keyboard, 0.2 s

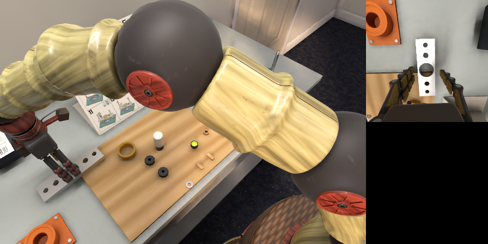R -345 634 353, 5 100 6, -70 0 71, 74. Camera 700, -1 78 62, 100 1 0

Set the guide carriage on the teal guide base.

> d1 f9 s1
